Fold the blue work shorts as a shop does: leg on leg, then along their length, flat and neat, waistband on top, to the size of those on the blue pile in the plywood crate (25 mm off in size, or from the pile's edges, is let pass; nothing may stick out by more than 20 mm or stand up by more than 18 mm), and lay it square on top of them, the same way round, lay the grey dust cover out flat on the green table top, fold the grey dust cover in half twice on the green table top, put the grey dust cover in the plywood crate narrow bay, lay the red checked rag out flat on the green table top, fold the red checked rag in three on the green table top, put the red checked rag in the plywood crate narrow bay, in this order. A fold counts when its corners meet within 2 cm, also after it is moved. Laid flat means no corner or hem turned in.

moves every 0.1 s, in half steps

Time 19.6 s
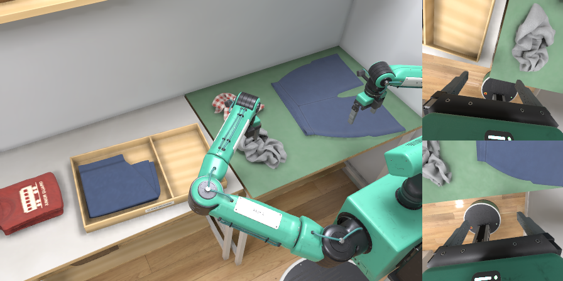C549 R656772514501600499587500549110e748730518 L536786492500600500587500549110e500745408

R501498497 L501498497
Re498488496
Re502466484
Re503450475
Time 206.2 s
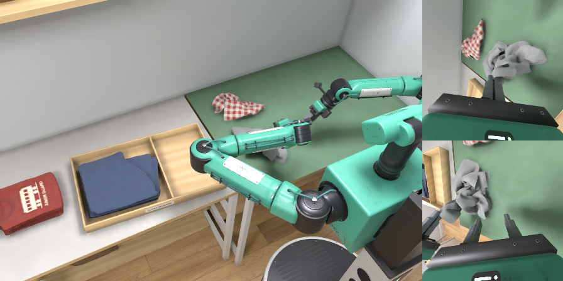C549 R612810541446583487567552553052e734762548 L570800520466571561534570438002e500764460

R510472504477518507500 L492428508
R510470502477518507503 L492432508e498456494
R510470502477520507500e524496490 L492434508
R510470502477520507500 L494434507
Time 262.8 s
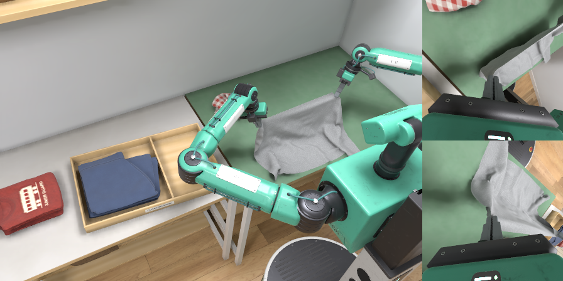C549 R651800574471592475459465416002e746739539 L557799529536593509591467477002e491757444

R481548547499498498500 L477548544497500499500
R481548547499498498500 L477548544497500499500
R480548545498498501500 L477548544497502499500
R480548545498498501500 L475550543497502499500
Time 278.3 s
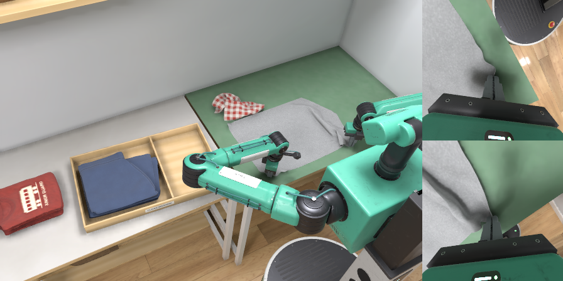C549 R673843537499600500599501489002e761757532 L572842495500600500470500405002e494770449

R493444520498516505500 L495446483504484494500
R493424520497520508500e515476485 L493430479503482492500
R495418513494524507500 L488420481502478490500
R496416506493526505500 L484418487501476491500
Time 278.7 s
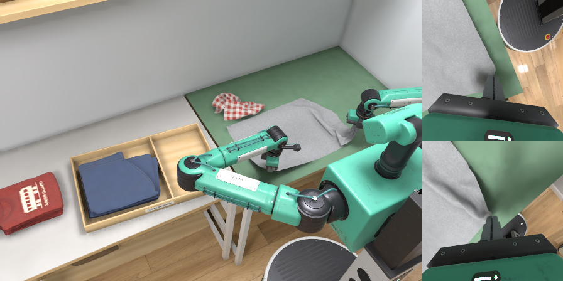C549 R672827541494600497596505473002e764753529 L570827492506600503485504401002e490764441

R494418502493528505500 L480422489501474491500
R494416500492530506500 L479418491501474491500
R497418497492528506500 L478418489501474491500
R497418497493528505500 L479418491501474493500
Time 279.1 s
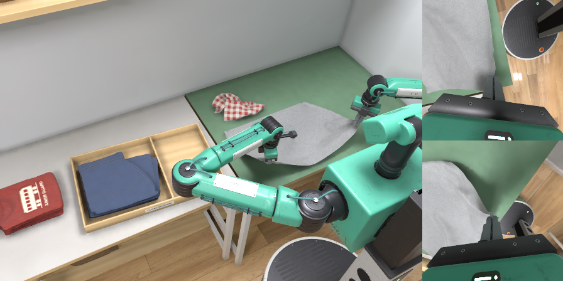C549 R671812542490599493589506456002e767751525 L566812490511599505502505400002e486757432

R497418497493528505500 L482418492501474493500
R495416498493530505500e502478490 L481416495501474491500e492464464
R495416498493528505500e501476493 L484416498501476491500e496464469
R496414500493528505500e500478494 L488414496501476491500e499466477
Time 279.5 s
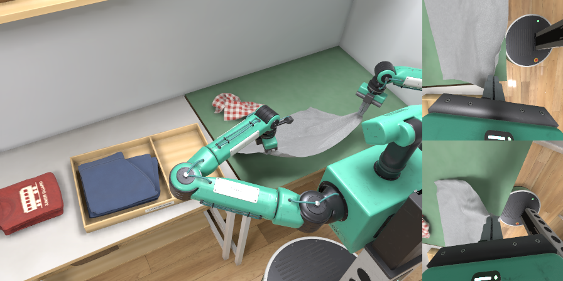C549 R670793542484598491577507436002e768747523 L562793490516598509522505403002e485750424

R496414500492528506500e497476497 L490414498499476492500
R498414501491526504500 L490414498497476493500
R497414499490526502500 L491414499497478493500
R496414500492526501500 L493414499499478492500
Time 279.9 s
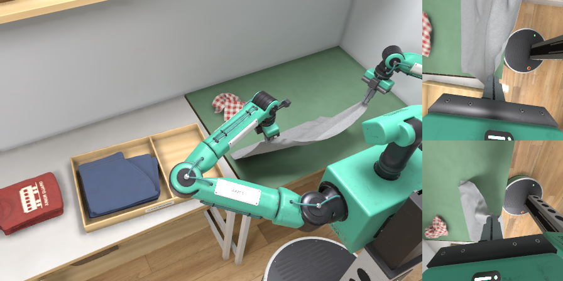C549 R669775542480597488563503422002e767742523 L560775489520597510538502408002e485744421

R496414500492526501500 L493416499499478492500
R496412500490526502500 L494414500499478492500e507464495
R496412502491526504500 L494412500497480493500
R496412502493526503500 L496412502497480493500
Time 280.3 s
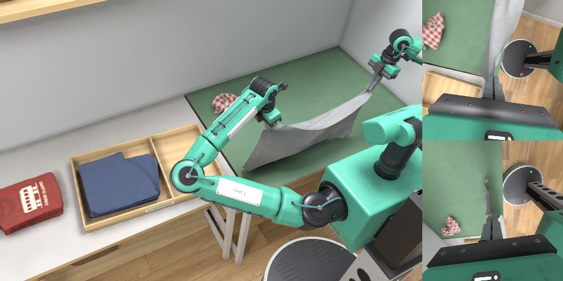C549 R668757543476596486547499412002e765736524 L559756490524596513552498415002e486737419

R498418501492524501500e484466502 L496420502499480492500
R498432501492520501500e486470502 L496432502500482494500
R497446499494514502500e487476501 L498446501498486496500
R497462499498510501500 L500462500498490496500
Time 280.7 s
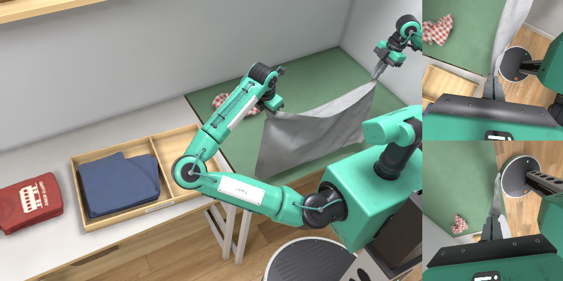C549 R668744543473595485535495406002e762731524 L558743490526595514561495421002e488731420

R499480498498506501500 L502480499
hold
hold
hold
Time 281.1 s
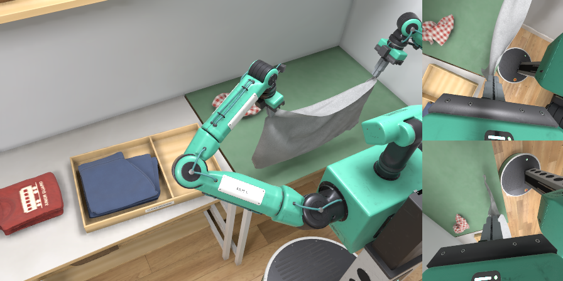C549 R667742543472595485533494406002e762730524 L558742491527595515562494422002e488731420

hold
hold
hold
hold
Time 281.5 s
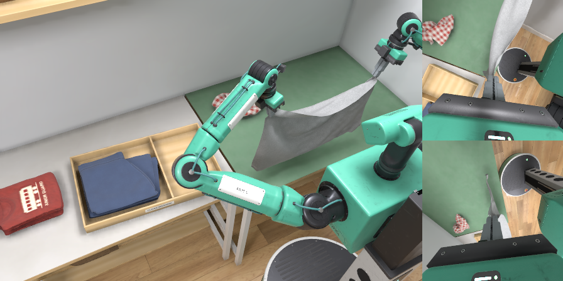C549 R667742543472595485533494406002e762730524 L558742491527595515562494422002e488731420

hold
hold
hold
hold
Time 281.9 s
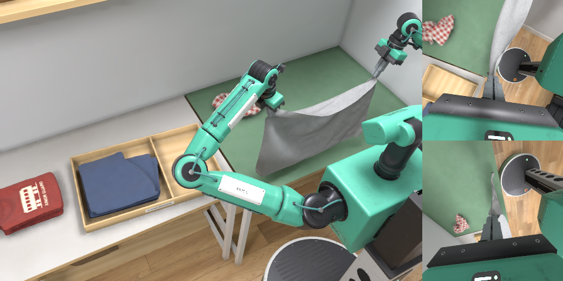C549 R667742543472595485533494406002e762730524 L558742491527595515562494422002e488731420

hold
hold
hold
hold
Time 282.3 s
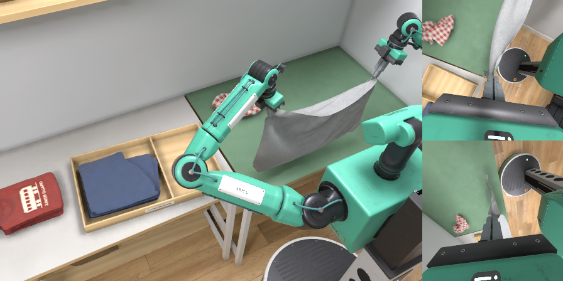C549 R667742543472595485533494406002e762730524 L558742491527595515562494422002e488731420

hold
hold
hold
hold
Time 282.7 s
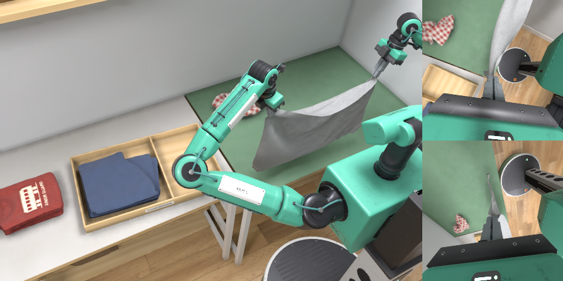C549 R667742543472595485533494406002e762730524 L558742491527595515562494422002e488731420

hold
hold
hold
hold
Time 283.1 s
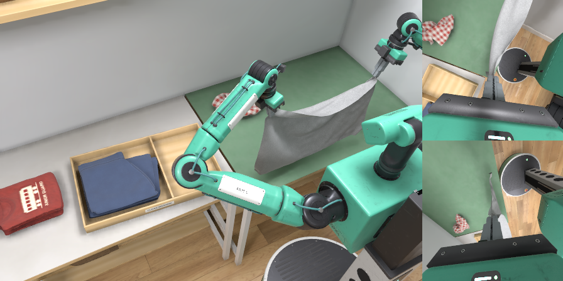C549 R667742543472595485533494406002e762730524 L558742491527595515562494422002e488731420

hold
hold
hold
hold
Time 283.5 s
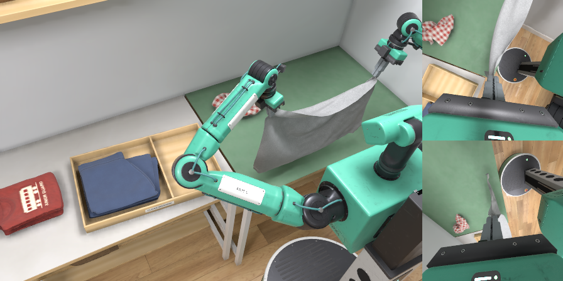C549 R667742543472595485533494406002e762730524 L558742491527595515562494422002e488731420

hold
hold
hold
hold
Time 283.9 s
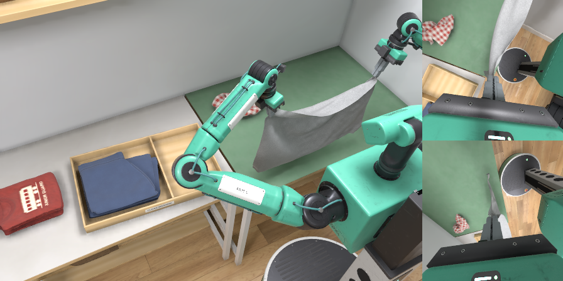C549 R667742543472595485533494406002e762730524 L558742491527595515562494422002e488731420

hold
hold
hold
hold
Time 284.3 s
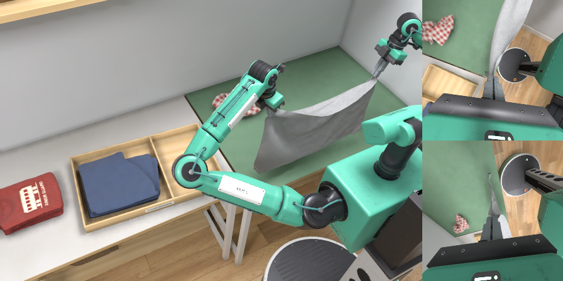C549 R667742543472595485533494406002e762730524 L558742491527595515562494422002e488731420

hold
hold
hold
hold
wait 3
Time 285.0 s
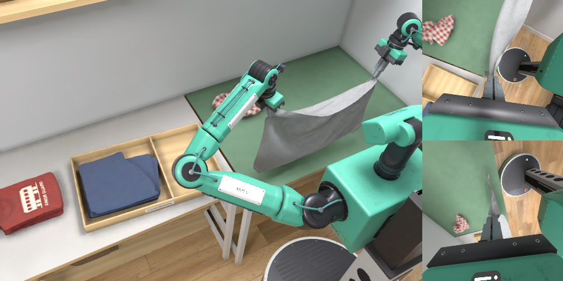C549 R667742543472595485533494406002e762730524 L558742491527595515562494422002e488731420

R509506485 L504508483
R519518473 L509520468
R527534461 L511534454e490514465
R529544460 L510542450
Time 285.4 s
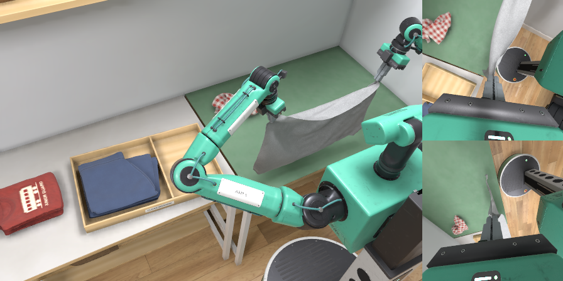C549 R671746539472595485533495406002e766733521 L560746486527595515562495422002e487732416

R521552472 L507552465
R510556492499502498500 L501556487498498501500
R495560515497504499500 L492560512497498499500
R487560531497504499500 L483560527497496499500
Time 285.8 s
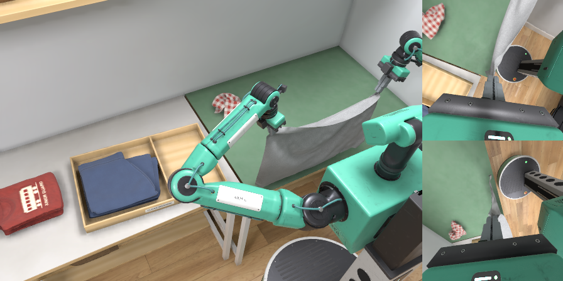C549 R673758537473595484532494406002e770740519 L560758482527595514563494422002e485738412

R483558537497506499500e489500511 L480560534497496499500
R480554536497506497500e487500516 L480554536497494499500
R481552538497508497500e484502520 L481552538497492497500
R482552540495510498500e482502520 L479552539495492498500
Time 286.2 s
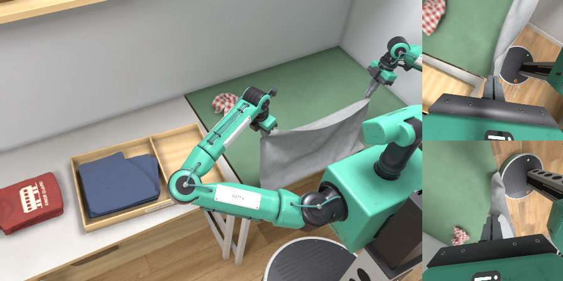C549 R669770545474595483528490405002e767741522 L556770490528595513566491425002e484743414

R481550543495512498500 L480552541494492496500
R478548541495512498500 L480550541494490496500e501512519
R478548541495512498500 L479546543497490497500e502510521
R479546543497510497500 L477544544497492497500
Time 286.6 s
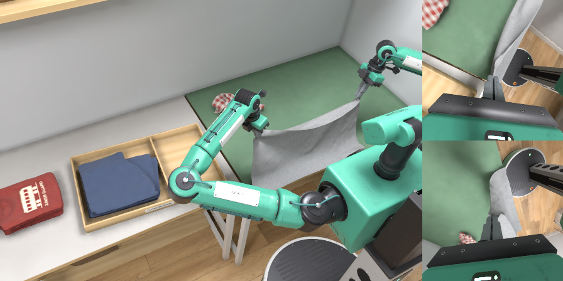C549 R665781554474595480520485403002e763741527 L551781499530595511570486430002e484746418

R478546546497510497500 L478546546495492498500
R476544547495510498500 L478546546495490498500
R476544547495512498500 L478544546495490498500
R478544546495512498500 L478544546497492497500
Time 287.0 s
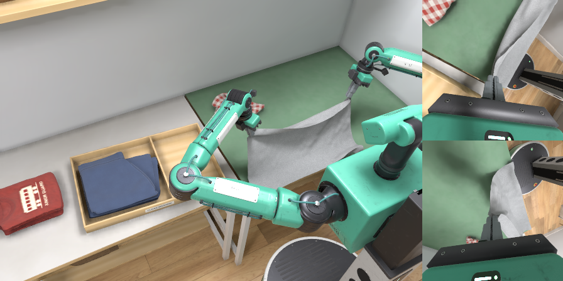C549 R660790563474594479514482403002e756741533 L547789508531595509573482434002e485751424

R478544546495510498500e460498529 L479544548497492497500
R476544547495510498500 L479546548495490498500
R476544547495510498500 L478546546494490496500
R478546546495512498500 L477544544496492495500e509514533
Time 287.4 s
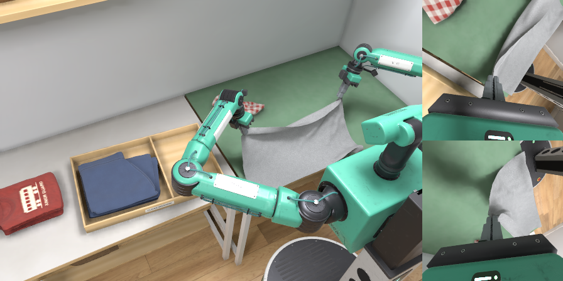C549 R655801574474594476505477403002e748742539 L542800520533594507577477441002e486755431

R480546545494512496500 L477546544494490496500
R479544543494512496500 L479544543495488498500
R477544544494514496500 L480546545494488496500
R477544544494514496500 L478546546494490496500
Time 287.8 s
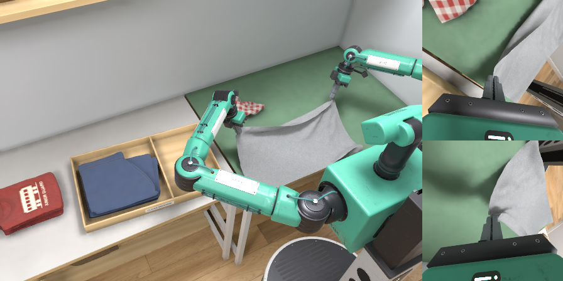C549 R650810584475593474496472404002e739745545 L537810529536593505580472447002e488758438

R478546546492514497500 L478546546492490497500
R478546546492514497500e441520529 L478546546492488497500
R477544544492514497500e443520524 L480546545494488496500
R477544544494514496500e440524523 L478546546494488496500
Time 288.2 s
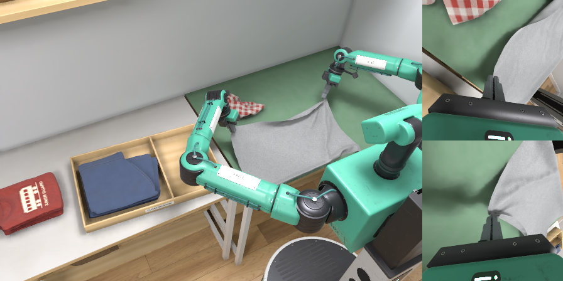C549 R645820594474592470485466407002e728749550 L532820540538592503583467455002e492763447

R479546543494514496500e437528522 L479546543494488496500
R479546543494514496500 L479544543494488496500
R479548543495512498500 L479546543495490498500
R478546541495510498500 L479546543495492498500
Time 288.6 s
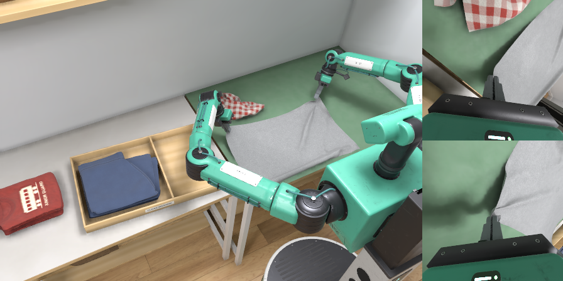C549 R641831604474591468476462411002e715755554 L527830549541591501585462464002e498769456

R481542538496508500500 L481544538497492499500
R483538533497508499500 L485538532497494499500
R489526522499506498500 L489528522497496499500
R493516514499504498500 L494518516
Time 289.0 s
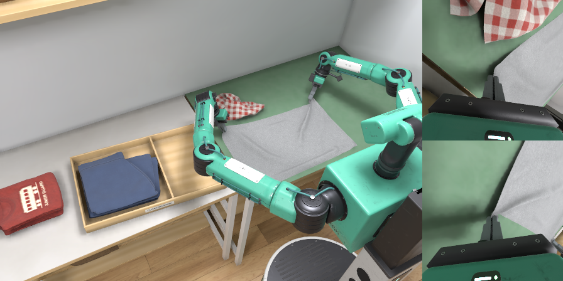C549 R637839611473590467471460413002e704762556 L524839556542591500586460468002e504774464

R496508506 L496508506500498500500
hold
hold
hold
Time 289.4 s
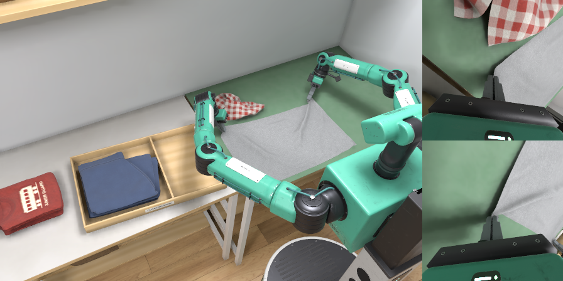C549 R636840612473590467470460414002e702764556 L523840557542591500586460469002e505775465

L499498498
hold
R502498499
R505498502
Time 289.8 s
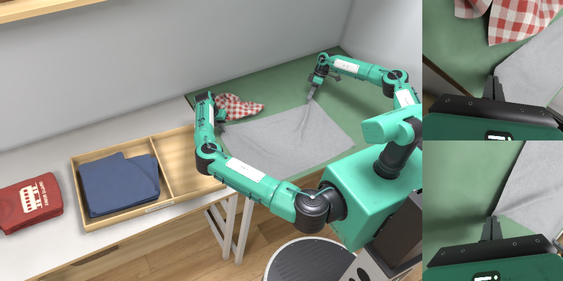C549 R637840612473590467470460414002e702764556 L523840558542591500586460469002e505775465

R511500506
R517500510
R517500510
R517500510
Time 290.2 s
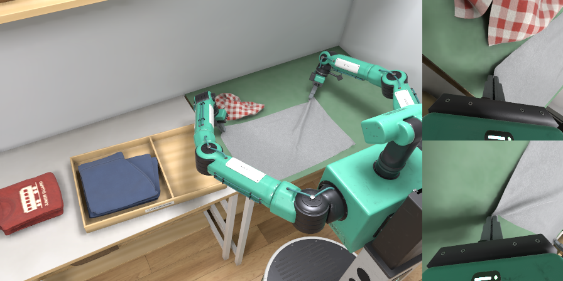C549 R640841615473590467470459414002e701765556 L523840558542591500586460469002e505775465

R514500507
R510500504
R507498501
hold
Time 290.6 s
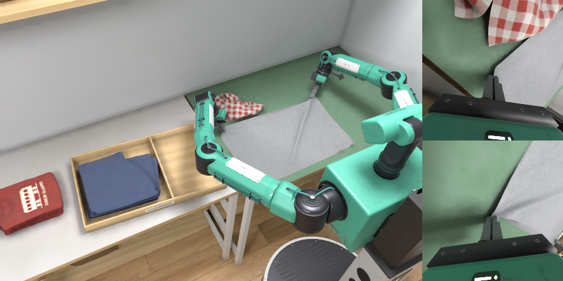C549 R641841616473590467470459414002e701766556 L523840558542591500586460469002e505775465

hold
R501498497
hold
R501498497500500500518 L501498497500500500518
L499498498
hold
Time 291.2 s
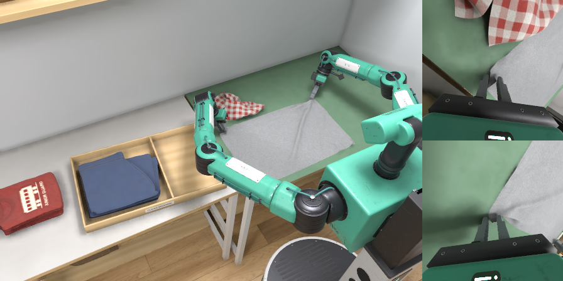C549 R641841616473590467470459414020e701766556 L523840558542591500586460469020e505775465

hold
R501498497
R502498499 L499500498
R503498501 L497500499
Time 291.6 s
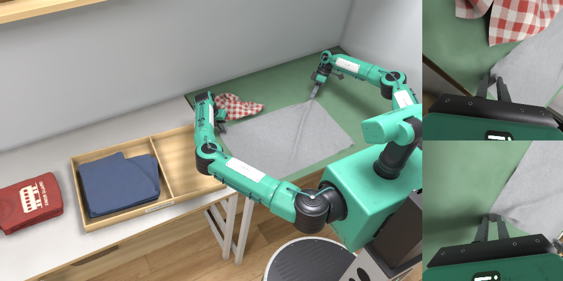C549 R642841617473590467470459414020e701766556 L523840558542591500586460469020e505775465

L497500497
R505496507 L488500498
R510496520 L473500498e510498513
R515498531 L461498499
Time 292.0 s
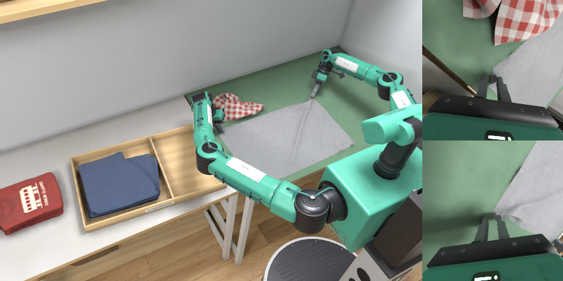C549 R643841620473590467470459414020e698767556 L519841558542591500586460469020e505775466

R516498534501500497500 L454496499501500502500
R517486519500502494512 L467484494502502506512
R514462498500502489500 L485462489504504509500
R517442482498504486515 L502440484505506511512
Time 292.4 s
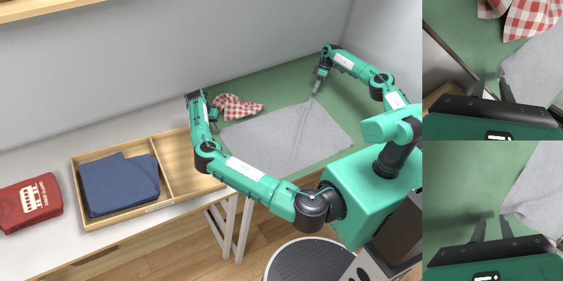C549 R646837624478592467467461414040e690769556 L513836557539592501587464467040e504772465

R520430475499504483500 L509428479505506513500
R517432469499504483500 L512432478505508511500e481458475
R512438467498506486500 L514440477504510509500e485460480
R509446464499506487500 L521446478504510509500
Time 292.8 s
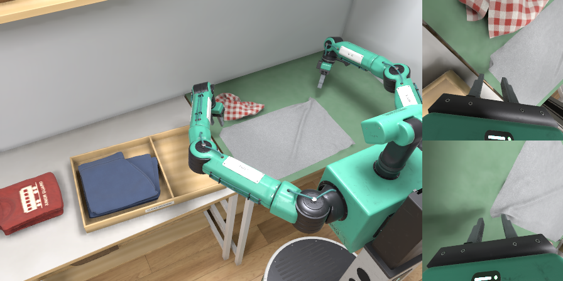C549 R649824618487593467459464416041e700756556 L516823552531595502587472460040e499763459

R507450460499506487500 L527450476504510509500
R505448455499506487500e524454495 L533452475504510509500
R502450447497506488500e522452491 L537454474504512509500
R499456446497504488500e520462490 L538458476503510507500
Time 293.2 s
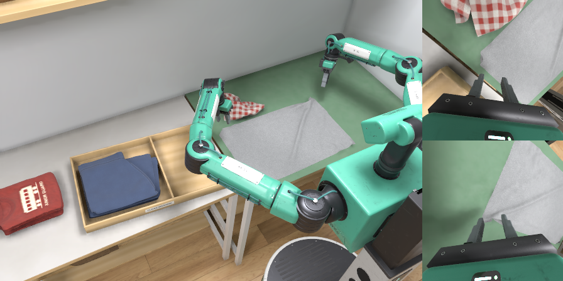C549 R650815610493594467454467418041e708745554 L522814548525597503586479454040e496757454

R499462451498504490500 L538466476503510507500
R498470458498504490500 L533472480502508506500
R500478468500504494500 L526480485502506504500
R500486478500502496500 L516488491
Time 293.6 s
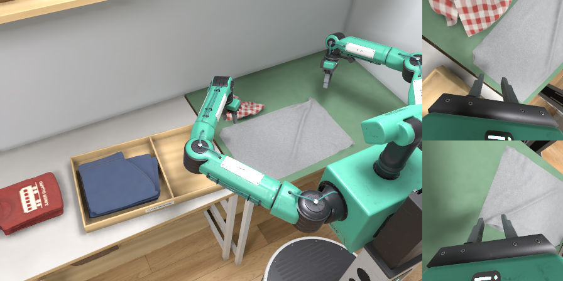C549 R650809602498594466449470419041e713740552 L529808545521598503584484449040e495754452

hold
L503498497
hold
L501498497501500502500
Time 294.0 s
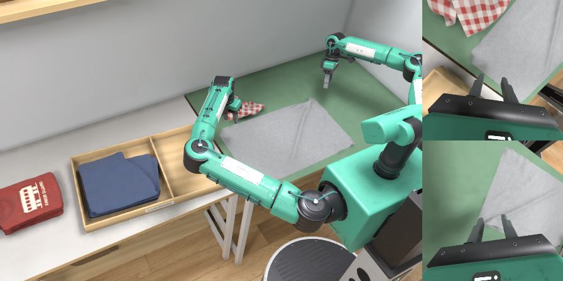C549 R650808601499594466448471420041e713739552 L530808544521598503584484448040e495754452

hold
L499498498500500500500
R498504501503498501500 L498504501
R496514506504496500500 L496516506499498503500
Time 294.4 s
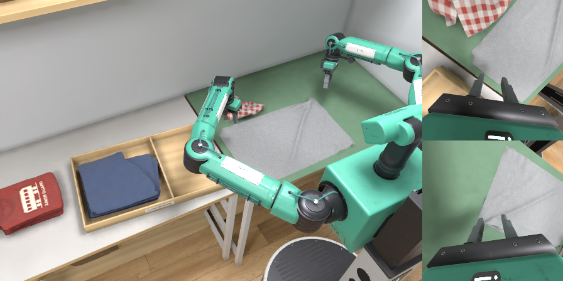C549 R649809601499594467449471419041e713739552 L529809545520598503584484448040e495754452

R493530514511494500503 L490532513499494507503
R488546522516490502500 L485546521498490510500e517512530
R486554530520488502500 L483556527496488512504e523512534
R485556532522488502500e477524507 L483560527497486514500e524516538
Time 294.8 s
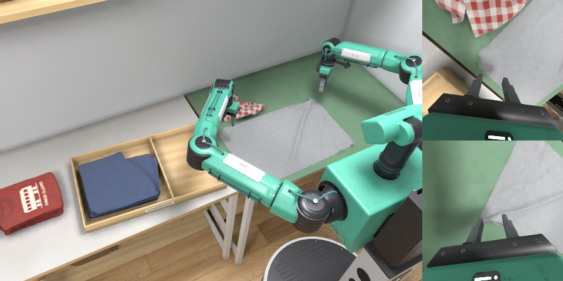C549 R647819606500598478456480413044e711742553 L526819549513599502589489455045e498755457

R486558530522488502504e479522507 L482560525497488514500e523524536
R484552528522488502500 L481556527498488512500
R485554526520488502500 L484558524498488512504
R487546525519490503500 L485548521498490512500
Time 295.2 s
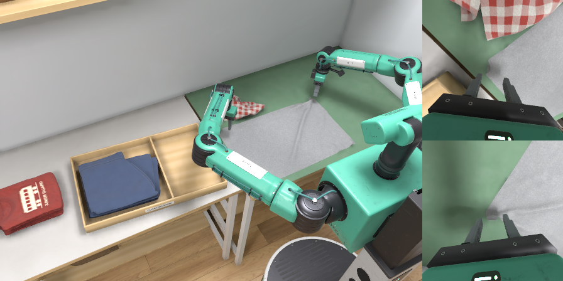C549 R643831613500600493464493407048e708746554 L522831555504600501593496463049e503760464

R489538522516492502500 L488538518499492509500
R493526514512494502500 L490528513500494506500
R496514506506496500503 L494516507500496504500
R499504503
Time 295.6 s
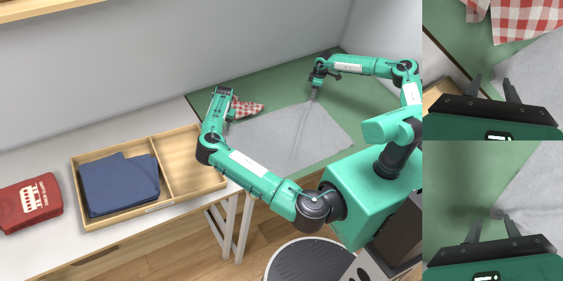C549 R642836616500600499467499406051e706749555 L521837558500600500594500467049e506763467

hold
hold
hold
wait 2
R500498496501500502494 L507498495500500500495
